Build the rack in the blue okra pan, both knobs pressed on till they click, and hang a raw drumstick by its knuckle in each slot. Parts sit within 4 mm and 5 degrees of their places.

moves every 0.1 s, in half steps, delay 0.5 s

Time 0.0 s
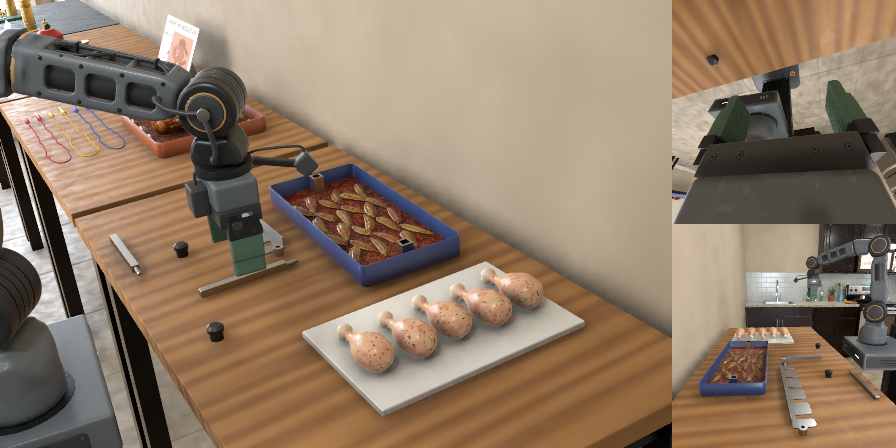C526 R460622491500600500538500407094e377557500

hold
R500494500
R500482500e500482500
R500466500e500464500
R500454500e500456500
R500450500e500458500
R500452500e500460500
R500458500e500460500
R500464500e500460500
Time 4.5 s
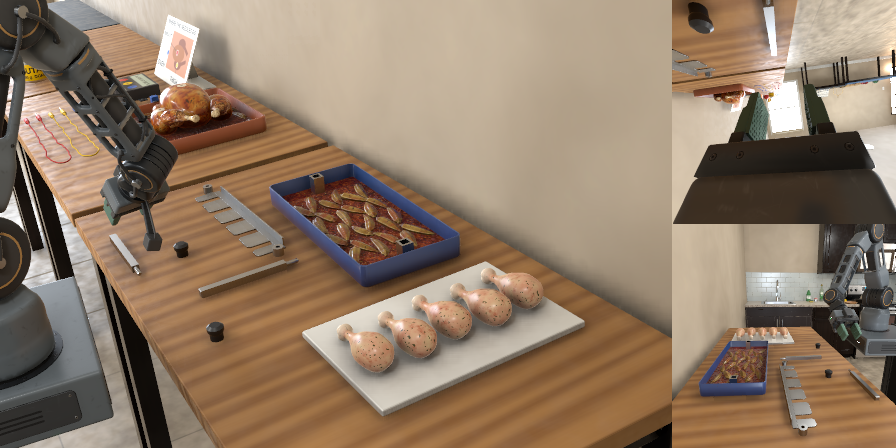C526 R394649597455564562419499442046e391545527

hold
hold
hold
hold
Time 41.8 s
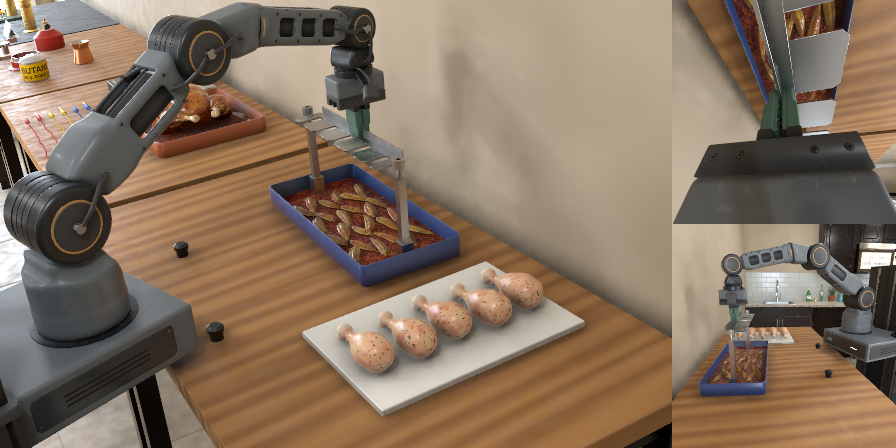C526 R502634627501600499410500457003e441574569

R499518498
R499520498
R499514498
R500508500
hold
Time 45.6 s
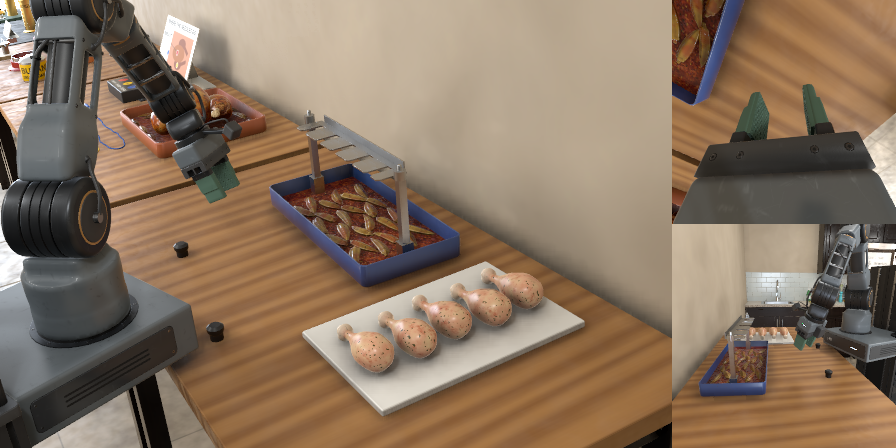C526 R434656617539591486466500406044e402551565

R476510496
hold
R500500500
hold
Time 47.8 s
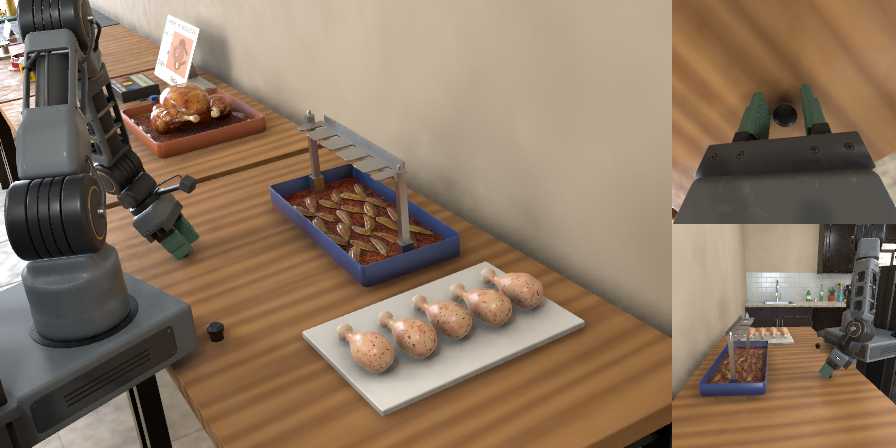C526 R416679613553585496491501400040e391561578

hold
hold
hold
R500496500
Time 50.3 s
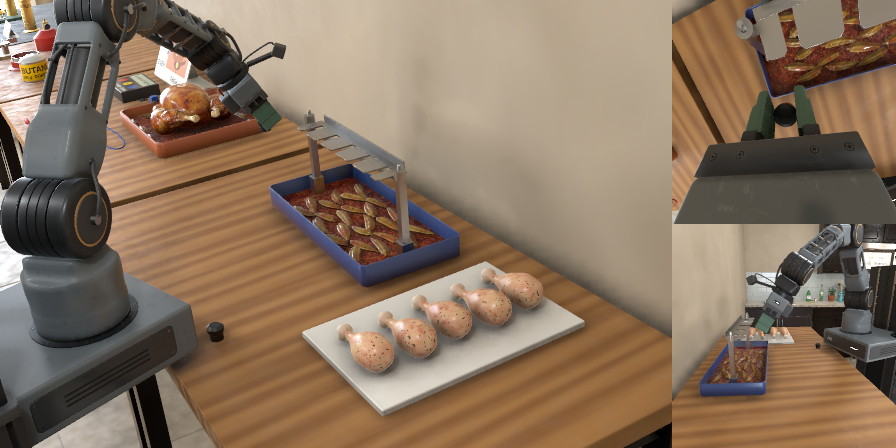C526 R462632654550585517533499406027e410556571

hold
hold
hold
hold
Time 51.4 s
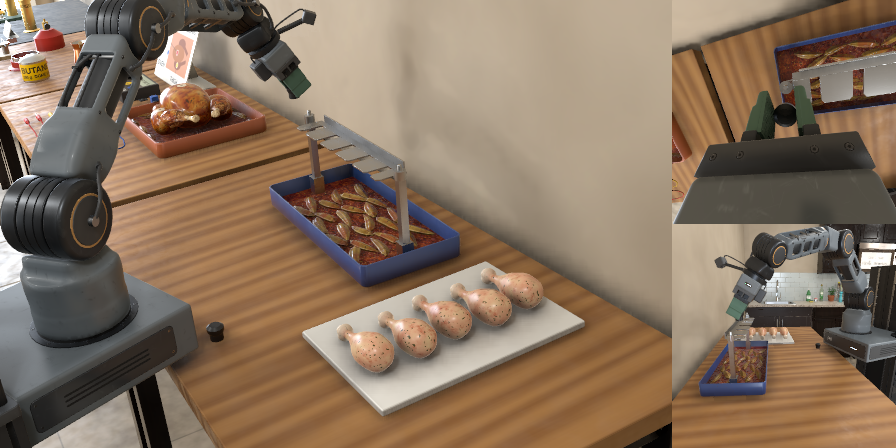C526 R475622665548585522542500409027e417566578

R504520502
R500516500
R499518498
R500520500500498500500
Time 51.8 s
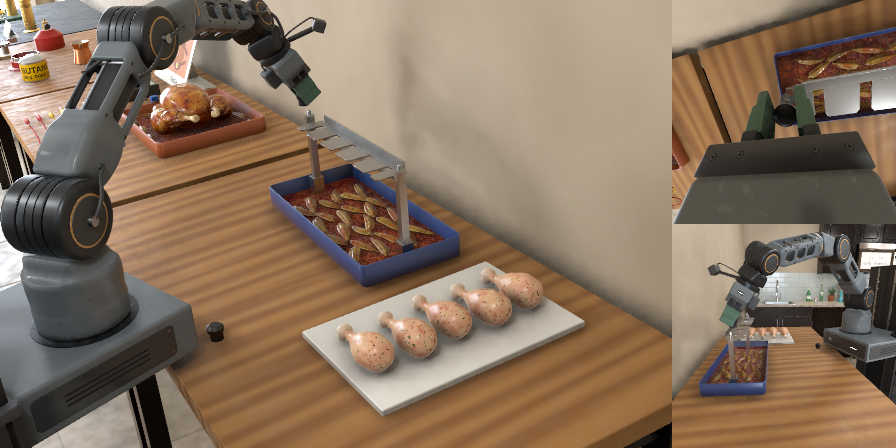C526 R479628667548585521541500409027e420570581

R500518500
hold
hold
R507508503498500504500
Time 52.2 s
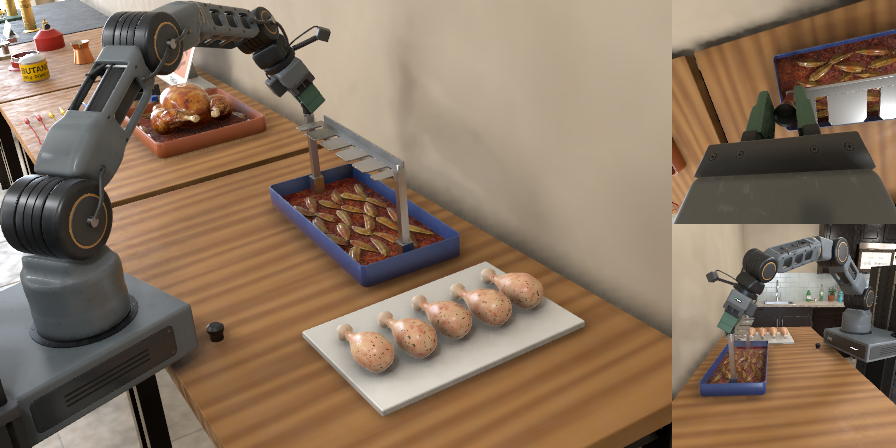C526 R481632668548585522542500409027e421573582

R509500503496502505500
R507498503498500504500
hold
hold
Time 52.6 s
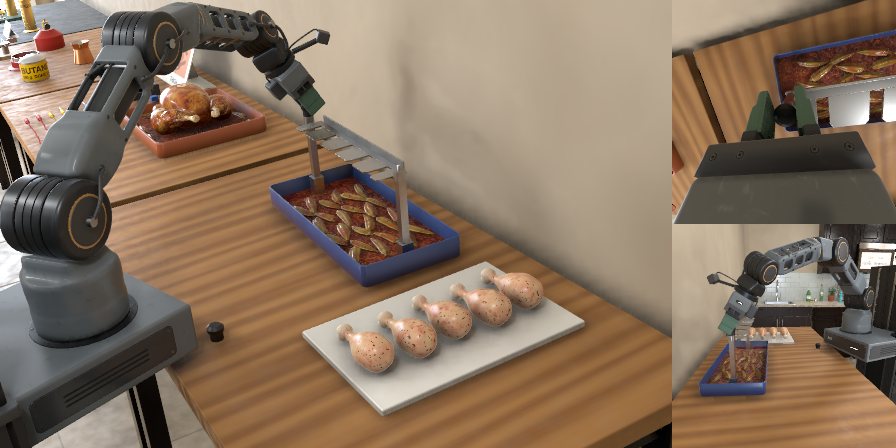C526 R480633668548585523542500409027e421573582

hold
R500496500500500500517
hold
hold
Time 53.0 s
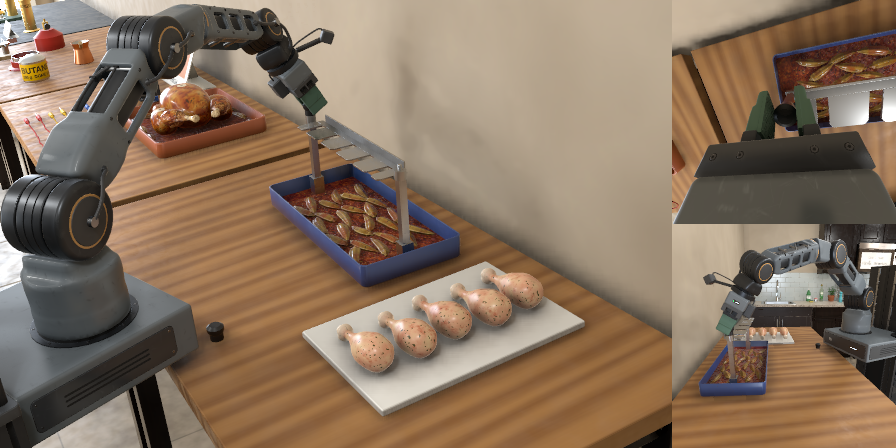C526 R481633668546586521542500409027e422575583

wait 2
R500502500
R500490500
R500468500
R486458490498500504500
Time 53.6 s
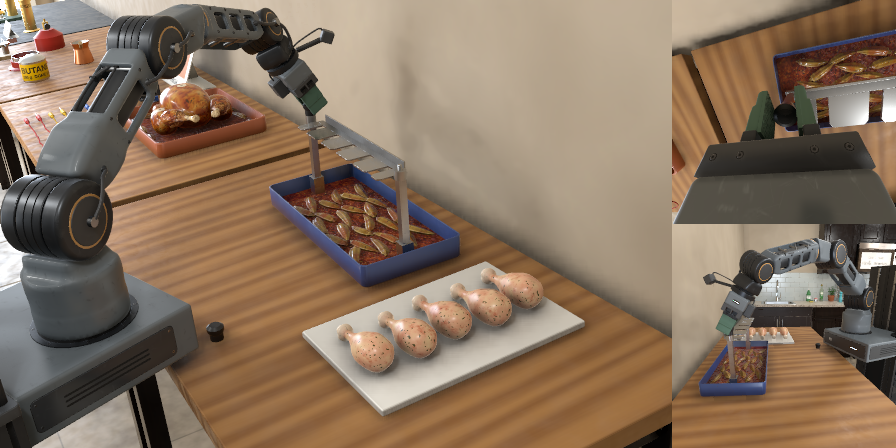C526 R482632669546586521542500409031e422575583

R464468473496502512500
R447496458492502517500
R439530449490500518500
R441556445491500520500
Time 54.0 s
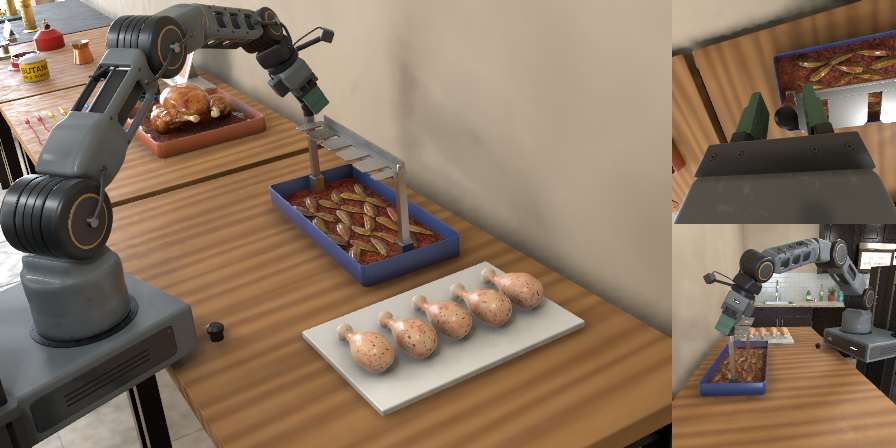C526 R482631669546586521542500409044e422574583

R448566441491502520500
R458570439491502520500
R466572436491500520500
R478570436490500518500
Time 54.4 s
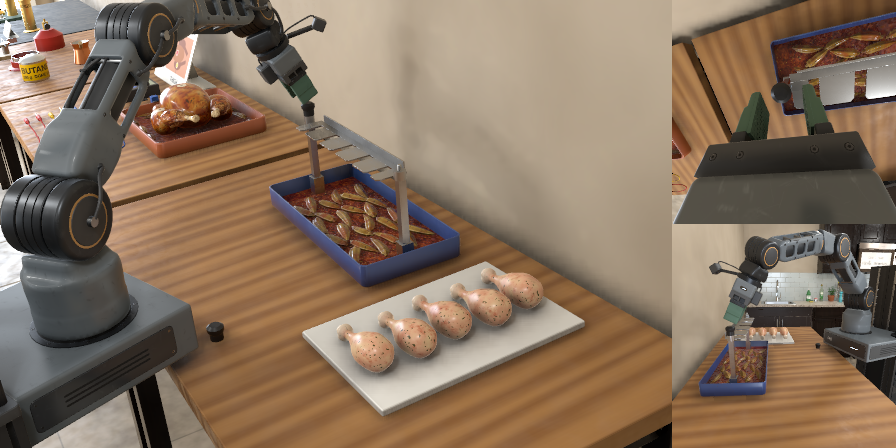C526 R475626663540590518542500409044e419568579

R489566438492502517500
R499556446493502514500
R504542457495500510500
R504524473
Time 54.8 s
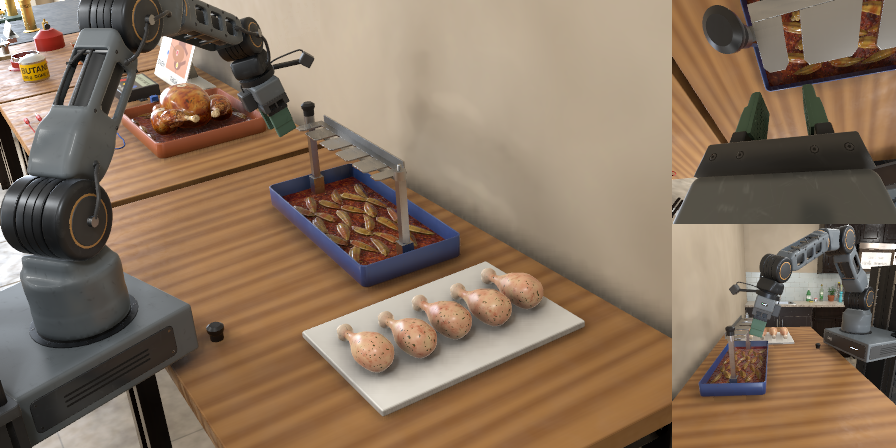C526 R463639651527596512541500409044e417561574

R502510489
hold
hold
hold
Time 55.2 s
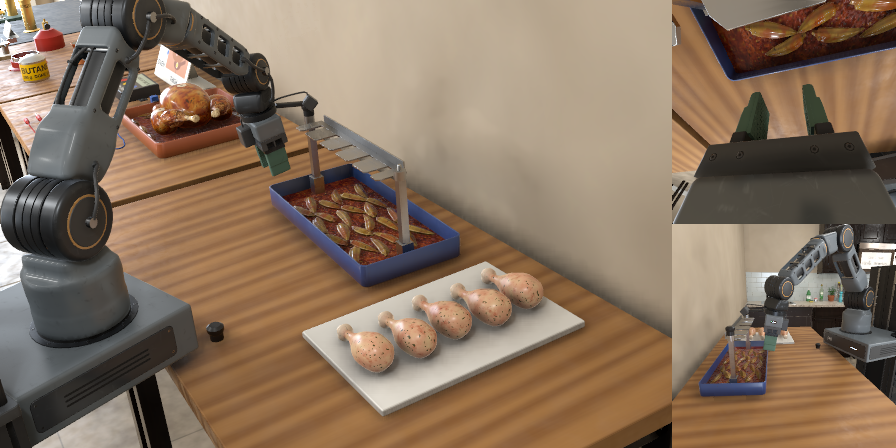C526 R460654638514599506540500409044e419560571

B497500497
B489500489
B477500477
B465501464
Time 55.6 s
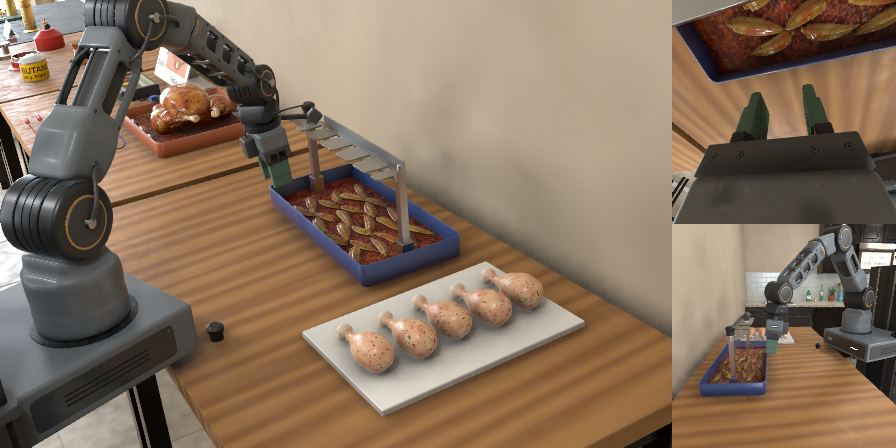C526 R461657634512599505541500409044e420560571

R499498496 B456502454
B448503447
B441503443
R500498500 B436503439
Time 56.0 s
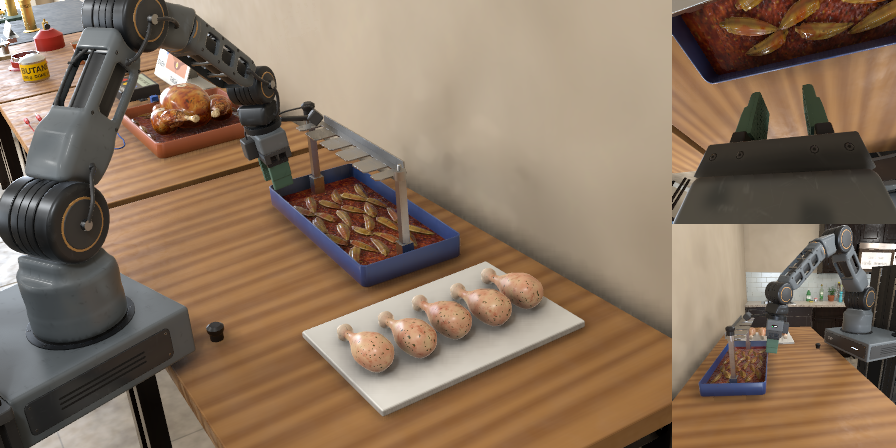C526 R461657631512599505539500408044e419560569

R499498499 B436504437
B437504437
B441503442
B446503449
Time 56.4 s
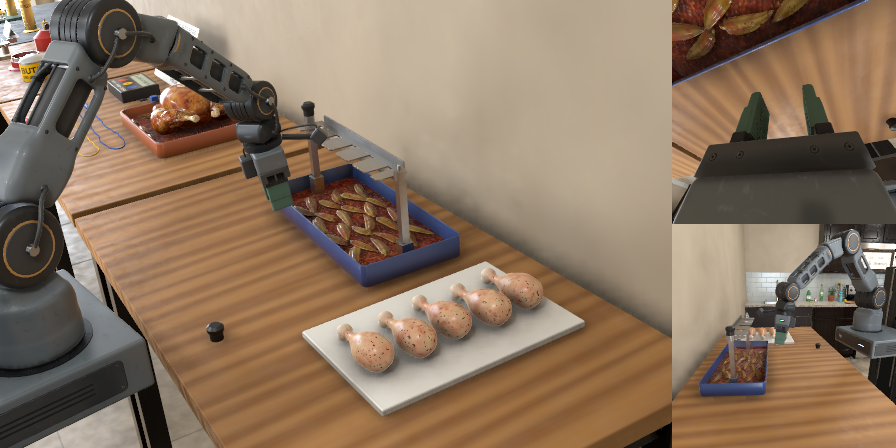C526 R462657600513599503523500403044e410560545

B453502454
B463502464
R501502503 B474501476
B487501488
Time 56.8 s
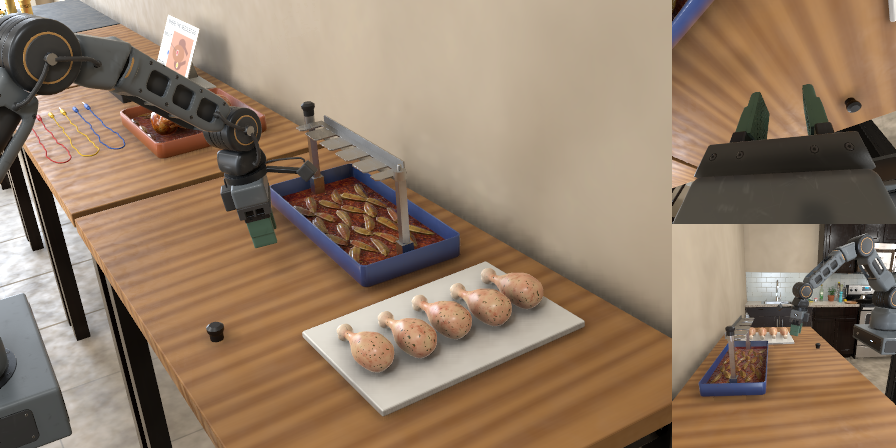C526 R457657569513599501506500400044e399560526

R502502505
hold
R500500500
R499498497
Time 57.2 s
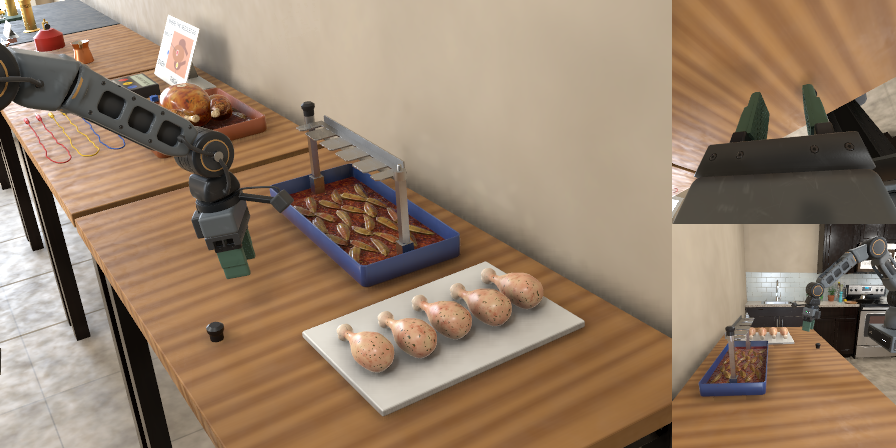C526 R450656546514599499493500400044e385560510

hold
hold
hold
hold
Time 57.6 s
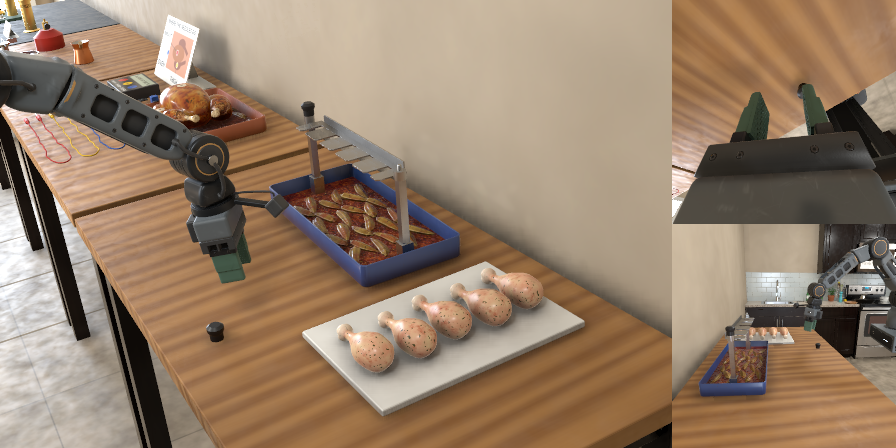C526 R449657545513599499492500400044e383560508

R488512493500500504500 B500500500
R472524485500500509500
R462534477502500513500
R459536475501502514500
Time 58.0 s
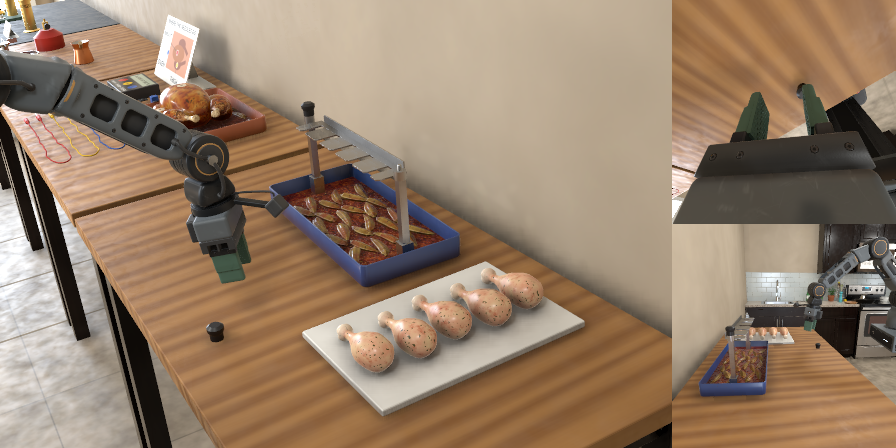C526 R449657544513599499492500400044e383560508

R464532478500502513500
R472524485501500510500
R484514491
hold
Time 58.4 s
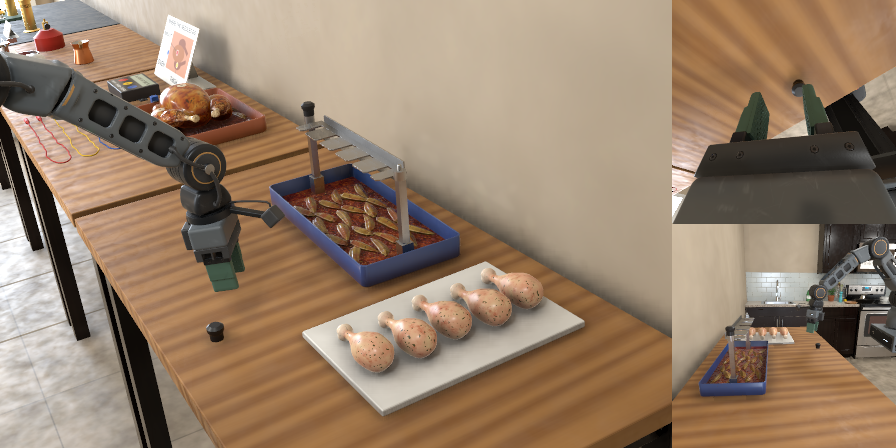C526 R445660542509600499492500400044e383560508

R500500500499500502500
hold
hold
hold
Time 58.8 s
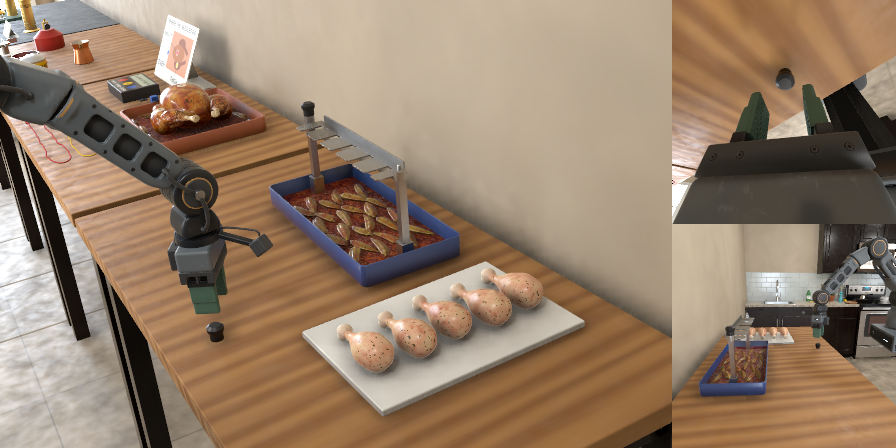C526 R438667538501600500491500400044e384560507

hold
R500516500500500500496
R500534500
R502546501
R502550501
R500544500
